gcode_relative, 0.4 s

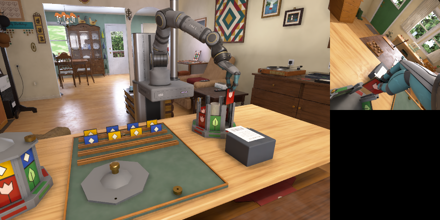R 599 100 208, 1 2 -100, 100 4 1, 1, tips 12 30 104, 18 42 105, 4 45 104. Base. Camera 1210 -458 381, -87 37 -32, 40 92 -2

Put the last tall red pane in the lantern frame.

G91 G1 X0.7 Y0.7 Z-3.9 A0.0 B0.0 C0.0 S0.4
